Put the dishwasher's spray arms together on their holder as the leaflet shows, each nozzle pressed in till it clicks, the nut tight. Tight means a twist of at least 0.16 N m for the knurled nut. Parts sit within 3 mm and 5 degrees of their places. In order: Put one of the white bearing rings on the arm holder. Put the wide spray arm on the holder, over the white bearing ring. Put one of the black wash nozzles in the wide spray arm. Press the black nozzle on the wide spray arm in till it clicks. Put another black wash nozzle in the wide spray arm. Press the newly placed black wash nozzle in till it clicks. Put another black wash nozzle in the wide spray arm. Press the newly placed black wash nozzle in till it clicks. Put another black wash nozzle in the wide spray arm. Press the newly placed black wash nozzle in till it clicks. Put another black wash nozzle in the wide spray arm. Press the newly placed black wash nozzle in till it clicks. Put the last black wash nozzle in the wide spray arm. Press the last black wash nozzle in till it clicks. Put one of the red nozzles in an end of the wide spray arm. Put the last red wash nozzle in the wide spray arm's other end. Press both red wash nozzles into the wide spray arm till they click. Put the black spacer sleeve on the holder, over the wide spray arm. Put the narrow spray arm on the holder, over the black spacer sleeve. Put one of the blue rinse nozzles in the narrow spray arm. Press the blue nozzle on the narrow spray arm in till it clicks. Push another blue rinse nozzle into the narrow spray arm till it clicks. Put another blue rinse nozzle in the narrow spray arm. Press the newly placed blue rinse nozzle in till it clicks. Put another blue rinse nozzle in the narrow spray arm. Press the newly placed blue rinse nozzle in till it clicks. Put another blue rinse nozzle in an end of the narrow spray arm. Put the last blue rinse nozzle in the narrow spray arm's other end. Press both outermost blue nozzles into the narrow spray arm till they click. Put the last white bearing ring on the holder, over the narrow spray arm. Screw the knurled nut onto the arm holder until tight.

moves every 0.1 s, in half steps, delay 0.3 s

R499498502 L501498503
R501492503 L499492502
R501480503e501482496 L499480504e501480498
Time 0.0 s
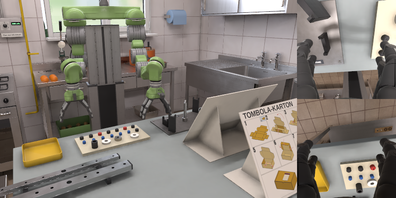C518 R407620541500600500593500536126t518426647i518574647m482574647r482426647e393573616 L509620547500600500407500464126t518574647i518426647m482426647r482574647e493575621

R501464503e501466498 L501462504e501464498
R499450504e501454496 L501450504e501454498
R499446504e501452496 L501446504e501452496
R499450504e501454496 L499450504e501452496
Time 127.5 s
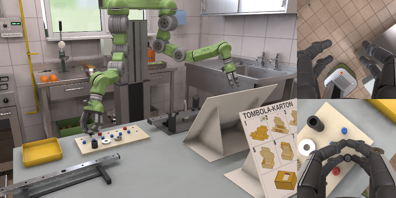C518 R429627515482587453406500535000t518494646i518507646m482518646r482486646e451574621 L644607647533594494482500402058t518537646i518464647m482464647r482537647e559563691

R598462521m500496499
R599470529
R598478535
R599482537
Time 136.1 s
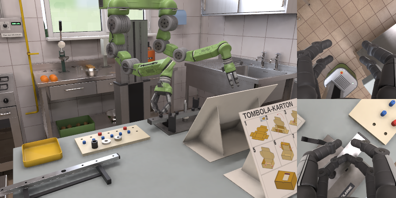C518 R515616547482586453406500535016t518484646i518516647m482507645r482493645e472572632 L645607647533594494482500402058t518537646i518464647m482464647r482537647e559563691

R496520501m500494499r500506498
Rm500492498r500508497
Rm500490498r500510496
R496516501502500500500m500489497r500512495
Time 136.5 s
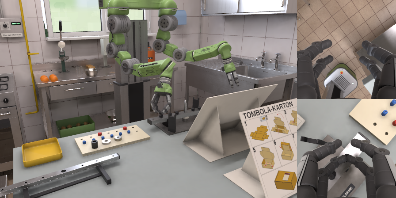C518 R515617547483586452406501535016t518484646i518516647m482506644r482494645e473572631 L644607647533594494482500402058t518537646i518464647m482464647r482537647e559563691

Rm500488496r500513494
R496514501t500499500m500508501r500490502
R498498502t500494500i500506500m500521502r500483502
R494482501t500490500i500510500m500529501r500479502
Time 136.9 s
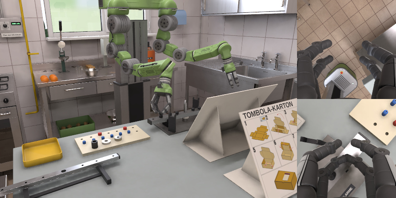C518 R515617547483586453406501535016t518484646i518516647m482505645r482494645e473572631 L644607647533594494482500402058t518537646i518464647m482464647r482537647e559563691

R474470498500506500500m500526501r500483501
R448472493498512500500m500508500r500493500
R425486487498516500500m500497501
R406504482500518500500m500494501e472498507
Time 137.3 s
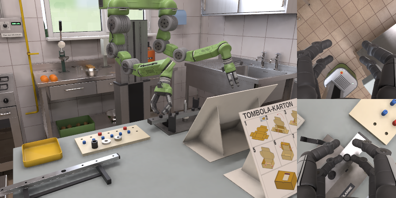C518 R515616547483587453406500535026t518478647i518521647m482522646r482480647e473572631 L645607647533594494482500402058t518537646i518464647m482464647r482537647e559563691

R400516481500518500500
R402526481500518502500
R406532480500516502500m500499500
R408536480500514500500
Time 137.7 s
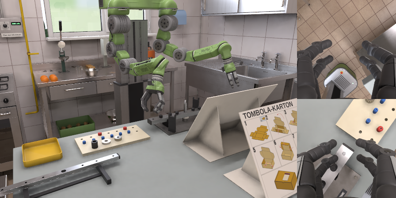C518 R498614543478587455411501546036t518474646i518526647m482528647r482473647e466572633 L644607647533594494482500402058t518537646i518464647m482464647r482537647e559563691

R414542483500510500500
R425542487498508502500
R444538493
R462528496
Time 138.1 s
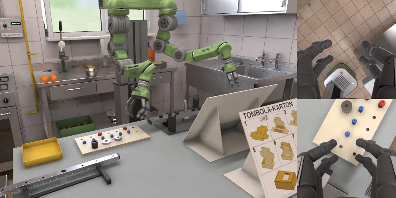C518 R478621539473587459417501556036t518474646i518526647m482527647r482473647e461574635 L645607647533594494482500402058t518537646i518464647m482464647r482537647e559563691

R482514499
R496504501500500500500
hold
hold
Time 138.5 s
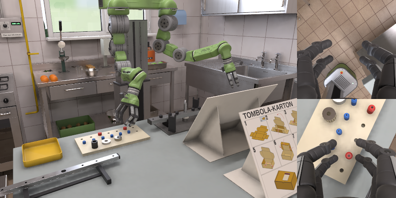C518 R467628537471586459418501558036t518474646i518526647m482527647r482473647e460576636 L644607647533594494482500402058t518537646i518464647m482464647r482537647e559563691

R498508502t500503500i500497500m500496500r500503500
R498516502t500505500i500494500m500494500r500505500
R495516503m500494500r500505500
R497510504t500505500i500494500m500494500r500505500
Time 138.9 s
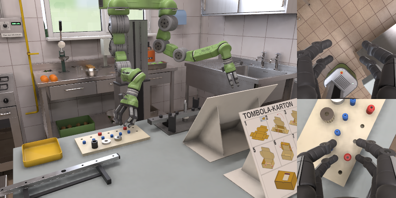C518 R467629537471586459418501558035t518475646i518526647m482526647r482474647e460577636 L645607647533594494482500402058t518537646i518464647m482464647r482537647e559563691

R498506502t500505500i500494500m500494500r500505500
Rt500505500i500494500m500494500r500505500
Rt500505500i500494500m500494500r500505500
Rt500505500i500494500m500494500r500505500
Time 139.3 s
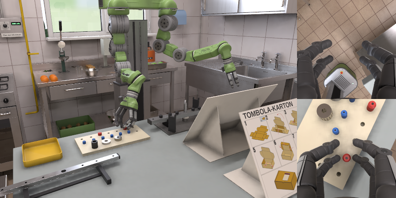C518 R467632537471587459418501558023t518480646i518520647m482519647r482479647e459577636 L644607647533594494482500402058t518537646i518464647m482464647r482537647e559563691

R500500502t500505500i500494500m500499499r500501500
R500502502t500505500i500494500m500499499
R498504502t500505500i500494500r500500499
Rt500505500i500494499
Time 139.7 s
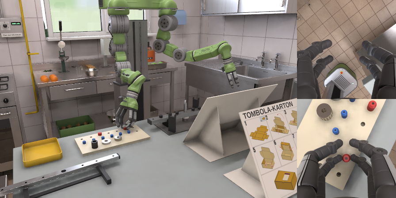C518 R467632537471586459418501558008t518488646i518512647m482515648r482483647e459577636 L644607647533594494482500402058t518537646i518464647m482464647r482537647e559563691

Rt500505500
Rt500502498i500495497m500494498r500506498
Rt500504497i500492496m500491497r500509497
R500498502t500502498i500495497m500494498r500506498
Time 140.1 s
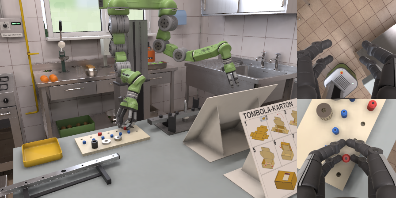C518 R467632537471586459418501558000t518493647i518506647m482515647r482482646e459577636 L644607647533594494482500402058t518537646i518464647m482464647r482537647e559563691

R502482498t500502499i500496498
R507464495
R525450482
R547446471500498500500
R568442469500494500500
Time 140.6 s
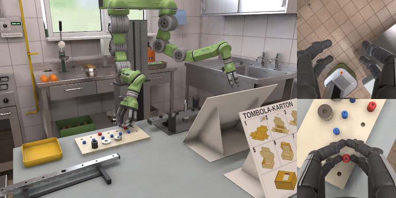C518 R467630537471586459418500558000t518493646i518505646m482514646r482483646e460577636 L644607647533594494482500402058t518537646i518464647m482464647r482537647e559563691

R581444475500490500500
R590446485500488500500
R594452496500488500500
R597458504500488498500
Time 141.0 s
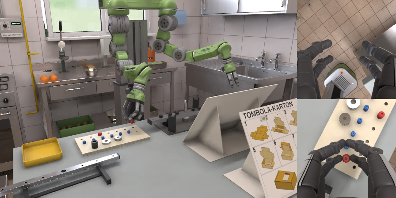C518 R481617531473586457416500554000t518493646i518505646m482514646r482483646e465572627 L644607647533594494482500402058t518537646i518464647m482464647r482537647e559563691

R600462511500488498500
R601468517500488500500t500502499
R600472521500488500500
R599476527500486498500
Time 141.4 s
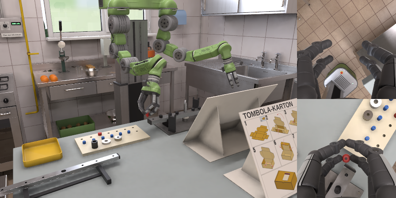C518 R499609530476586456412500548000t518493646i518505646m482514646r482483646e472568623 L645607647533594494482500402058t518537646i518464647m482464647r482537647e559563691

R600480531500486498500
R599484537500486500500t500502499
R597486541500488500500
R596490543500488498500
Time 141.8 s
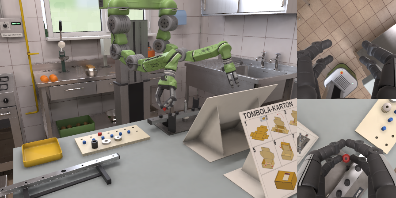C518 R524603536481586453408500538000t518492646i518505646m482514646r482483646e483563620 L645607647533594494482500402058t518537646i518464647m482464647r482537647e559563691

R596492545500488498500
R593494548500486498500
R591498552500486498500
R590502556502488498500
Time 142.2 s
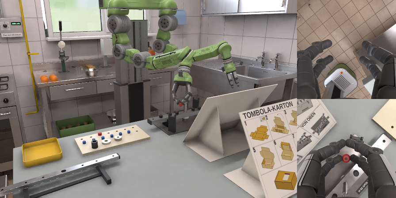C518 R543601543484586452405500531000t518492646i518505646m482514646r482483646e491560620 L645607647533594494482500402058t518537646i518464647m482464647r482537647e559563691

R587504559500488498500
R585506563500488498500
R582512567500488498500
R578514568500490498500
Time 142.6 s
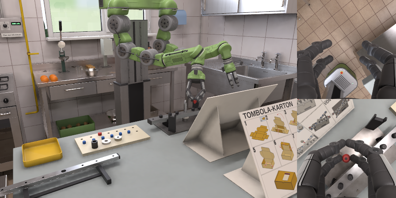C518 R565601556489586451402500522000t518492646i518505646m482514646r482483646e504556623 L645607647533594494482500402058t518537646i518464647m482464647r482537647e559563691

R573518573500490498500
R568522576500490498500
R561528581500492498500
R549532581500494498500
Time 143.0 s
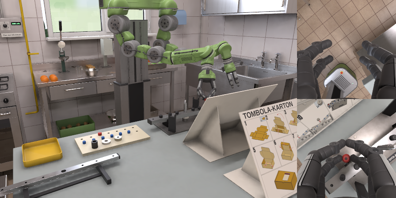C518 R581604568492586450401499515000t518492646i518505646m482514646r482483646e512553627 L645607647533594494482500402058t518537646i518464647m482464647r482537647e559563691

R540534578
R524528561
R513518543
R502510523
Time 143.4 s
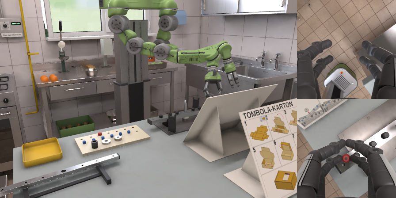C518 R595612587494586450401500510000t518492646i518505646m482514646r482483646e523549635 L645607647533594494482500402058t518537646i518464647m482464647r482537647e559563691

hold
hold
R496498499
hold
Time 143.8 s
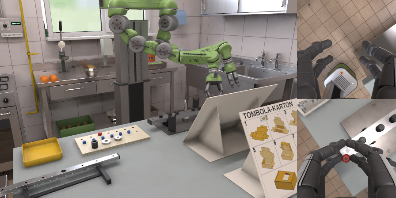C518 R597615593495586450400500510000t518492646i518505646m482514646r482483646e525549638 L645607647533594494482500402058t518537646i518464647m482464647r482537647e559563691

hold
hold
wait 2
R493500491
R491502482
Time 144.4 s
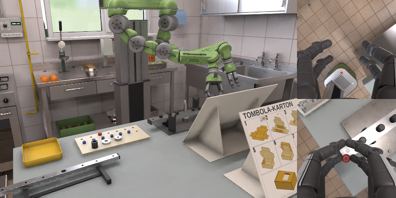C518 R597615593495586450400500510000t518492646i518505646m482514646r482483646e525549638 L645607647533594494482500402058t518537646i518464647m482464647r482537647e559563691

R489506480
R491510484
R493510493
R496508497500500500500
R496508501
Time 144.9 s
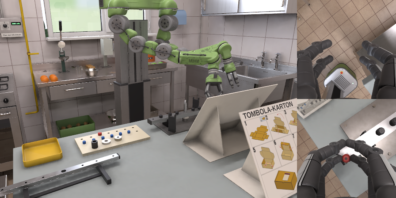C518 R596616590495586450401500510000t518492646i518505646m482514646r482483646e524550636 L645607647533594494482500402058t518537646i518464647m482464647r482537647e559563691

R496506501
R496506501
Rr500505499
R496504501
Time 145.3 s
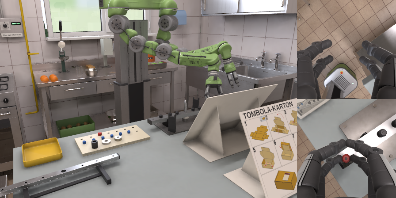C518 R596618589495586450401500510000t518492646i518505646m482514646r482483646e524550635 L645607647533594494482500402058t518537646i518464647m482464647r482537647e559563691

hold
hold
hold
hold
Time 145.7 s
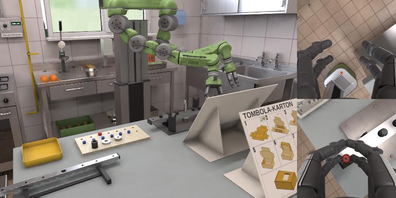C518 R596619589495586450400500510000t518492646i518505646m482514646r482483646e525550635 L645607647533594494482500402058t518537646i518464647m482464647r482537647e559563691

hold
hold
Rt500491501i500508501m500485494r500513497
Ri500508500r500515494
Rt500493501i500509501m500486494
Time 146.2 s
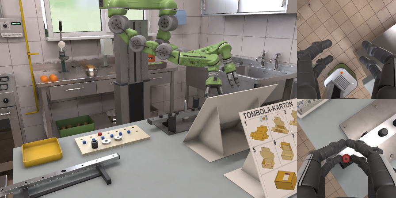C518 R596619589495586450400500510000t518492646i518505646m482514646r482483646e525549635 L645607647533594494482500402058t518537646i518464647m482464647r482537647e559563691

Ri500506500
hold
Ri500502500
hold
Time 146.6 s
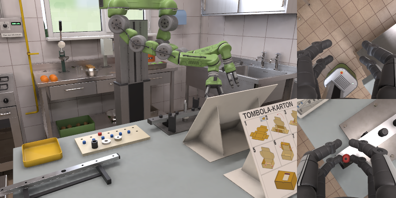C518 R596619589495586450400500510013t518484647i518513646m482513646r482484646e525549635 L645607647533594494482500402058t518537646i518464647m482464647r482537647e559563691

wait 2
R494504499
R494506499
R494508499
R492510499
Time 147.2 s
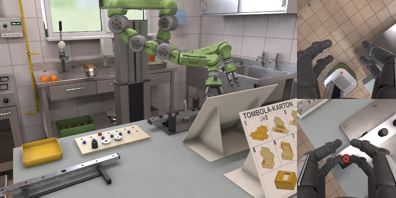C518 R596619589495586450400500510016t518484647i518516646m482513646r482484646e525549635 L645607647533594494482500402058t518537646i518464647m482464647r482537647e559563691

R492510499
hold
hold
R494502501m500493498r500507498
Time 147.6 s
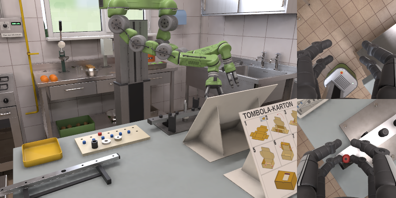C518 R596619589495587450400500510016t518484647i518516646m482513645r482484646e525550635 L645607647533594494482500402058t518537646i518464647m482464647r482537647e559563691

R492496501m500499500r500501500
R494496501t500499500i500501500m500501500r500499500
R494494499t500498500i500502500m500502500r500499500
R496476499t500497500i500503500m500502500r500499500
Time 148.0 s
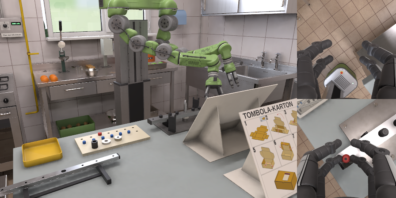C518 R596619589495587450400500510016t518484647i518516646m482513646r482482646e524550635 L645607647533594494482500402058t518537646i518464647m482464647r482537647e559563691

R497458493t500496500i500504500m500503500r500498500
R507450471t500492500i500508500m500509500r500492500
R513454445m500509501r500494500
R511454421500502500500i500505500m500507501
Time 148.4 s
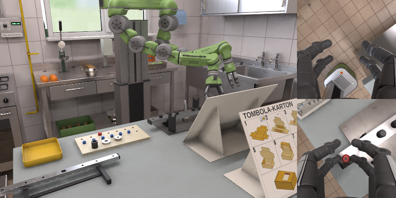C518 R596616588495587450400500510021t518481647i518518646m482515646r482481646e524550635 L645607647533594494482500402058t518537646i518464647m482464647r482537647e559563691

R498458404500504500500
R474462400m500502500r500499500
R451468405500504500500
R431476413
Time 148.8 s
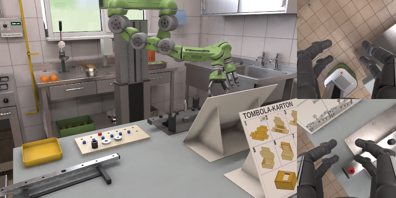C518 R598606572494586450401500511035t518474647i518525646m482524647r482475646e529539627 L645607647533594494482500402058t518537646i518464647m482464647r482537647e559563691

R422478420500504498500
R413486426500504500500
R410492432498506500500
R407498438
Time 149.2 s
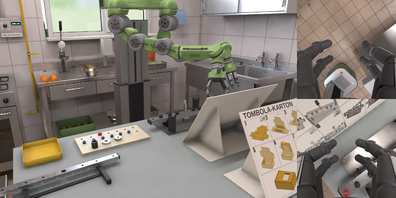C518 R588601555493587451401500513036t518474647i518526646m482526646r482474646e524540620 L645607647533594494482500402058t518537646i518464647m482464647r482537647e559563691

R402498441500504502500e444524482
R400500445500504502500e444520484
R397502450500506502500
R394506456
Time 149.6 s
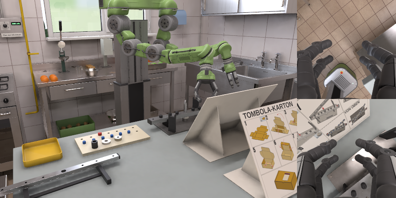C518 R570600541492587451401501516036t518474647i518526646m482526646r482474646e511549614 L645607647533594494482500402058t518537646i518464647m482464647r482537647e559563691

R394508458500504500500
R393510462500504500500
R393512464500504502500
R392514468500504502500
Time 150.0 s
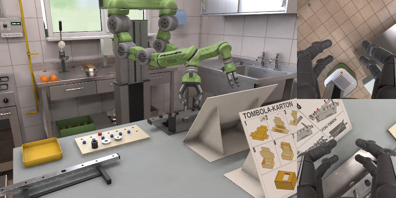C518 R545601529491587451402500519036t518474647i518526646m482526646r482474646e495556612 L645607647533594494482500402058t518537646i518464647m482464647r482537647e559563691

R391514471500504502500
R393516476500504500500
R392518478500504500500
R390520479500504500500
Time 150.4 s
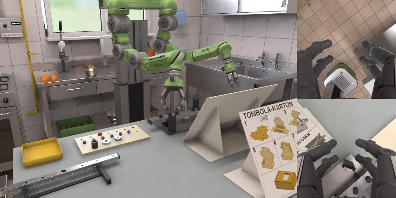C518 R523604522489587452402500522036t518474647i518526646m482526646r482474646e483561613 L645607647533594494482500402058t518537646i518464647m482464647r482537647e559563691

R389520483500504502500
R391524488500504502500
R390526492
R391526496500502500500
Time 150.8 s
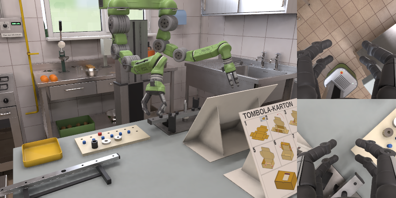C518 R502607517488587452403500524036t518474647i518526646m482526646r482474646e475565615 L644607647533594494482500402058t518537646i518464647m482464647r482537647e559563691

R391528498
R392530502500502502500
R393532506500504502500
R394534513
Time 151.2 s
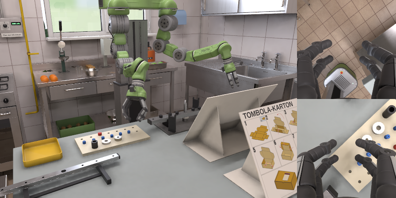C518 R476614515488587452403500525036t518474647i518526646m482526646r482474646e463569619 L644607647533594494482500402058t518537646i518464647m482464647r482537647e559563691

R396538517
R399536520
R409536521
R430530521
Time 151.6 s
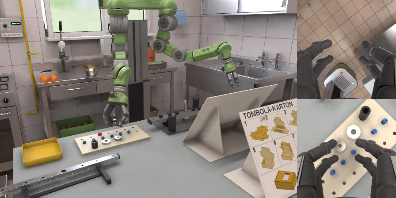C518 R457620517486587453404500527036t518474647i518526646m482526646r482474646e458572623 L644607647533594494482500402058t518537646i518464647m482464647r482537647e559563691

R451520516
R476508508
R493502505
R500498502
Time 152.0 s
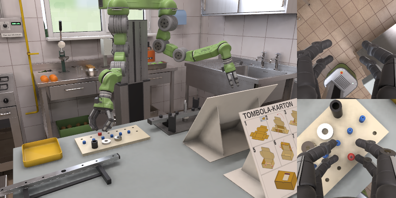C518 R439627521486587453404500527036t518474647i518526646m482526646r482474646e454575627 L644607647533594494482500402058t518537646i518464647m482464647r482537647e559563691

hold
R500500502t500504500i500498500m500498500r500502500 Lt500497500i500503500m500503500r500497500
R500508502t500506500i500496500m500495500r500505500 Lt500492500i500508500m500508500r500492500
R500516502t500506500i500496500 Lt500488500i500512500m500512500r500488500
R502516502t500506500i500496500m500495500r500505500 Lt500488500i500512500m500512500r500488500
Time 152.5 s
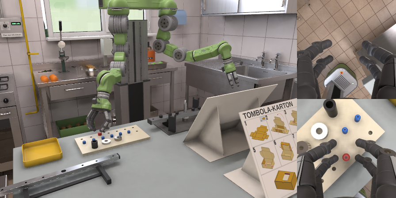C518 R438628521486587453404499527036t518474647i518526646m482526646r482474646e453575628 L644607647533594494482500402057t518537646i518464647m482464647r482537647e559563691

R502510502t500506500i500496500m500495500r500505500 Lt500497500i500505499m500505499r500495499
R500504500t500506500i500496500m500495500r500505500 Lt500489497i500517495m500518495r500483495
Rt500506500i500496500m500495500r500505500 Lt500496500i500503500m500503500r500496500
Rt500506500i500496500m500495500r500505500 Lt500492498i500511497m500511497r500489497
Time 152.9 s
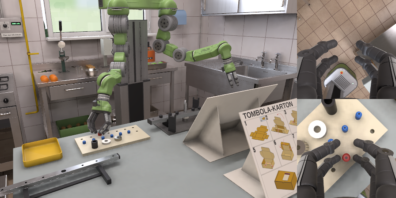C518 R438631521486587453404499527021t518483647i518520646m482519646r482480646e453576628 L644607647533594494482500402032t518524646i518476646m482476647r482524646e559563691

Rt500506500i500496500m500499500r500500501 Lt500502501i500496502m500495502r500504502
R500500502t500506500i500496500m500501500r500499500 Lt500502501i500496502r500504502
R500502502t500505499i500496500r500500499
R500504502i500496500
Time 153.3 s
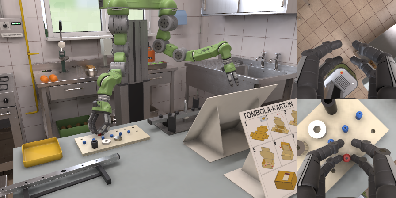C518 R438632521486587453404499527009t518491647i518516646m482516647r482483647e453576628 L644607647533594494482500402016t518517645i518485644m482485644r482515644e559563691

Rt500502500i500496500
Ri500495500m500499500
Ri500495500
Ri500495500
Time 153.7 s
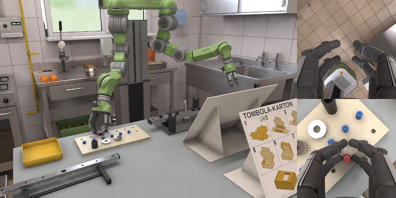C518 R438632521486587452404499527000t518495646i518512646m482517647r482483646e453576628 L644607647533594494482500402024t518520646i518480647m482480646r482520647e559563691

R500496502t500502499i500498499m500498499r500501500
R500482502t500505498i500495497m500494498r500505499
R504464499 L498498500
R521446495498502500500 L486494486
R539438496500504500500 L473490469500500498500
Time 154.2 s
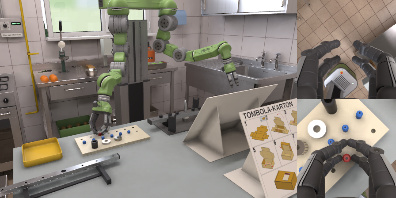C518 R438631521486587453404499527000t518496647i518509647m482516646r482483646e453576628 L644607647533594494482500402024t518520646i518480647m482480646r482520647e559563691

R564440503500508500500 L454488448499502496500
R583450512500508498500i500494498e520480501 L441488431499504496500
R594462522500508498500 L434490422499504494500
R597472528500508500500 L432492420497504493500
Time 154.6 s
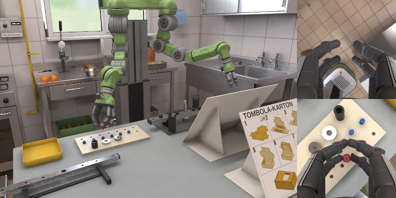C518 R444620520485587453404499529000t518497647i518509646m482515646r482484647e454574627 L641606642534594494482500402024t518520646i518480647m482480646r482520647e558563690

R598478533500508500500t500503498i500495498 L430498419497504493500
R599482537500508500500 L430500419497504493500
R599488541500508498500 L431502417497504491500
R596494543500506498500 L431504417497504491500
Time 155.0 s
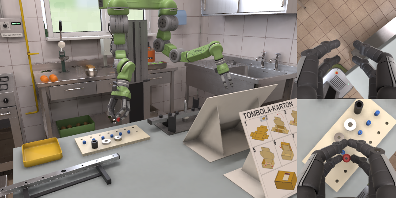C518 R467613526482586453407500536000t518497647i518509647m482515646r482484647e460571629 L625604623539592492479500402024t518520646i518480647m482480646r482520647e552564686

R596500545500506500500t500503499 L430508419497506493500
R594504546500506500500 L432510422497506493500
R587508547500504498500 L437520429497504493500
R579512546500502498500i500496498 L449530441497504493500
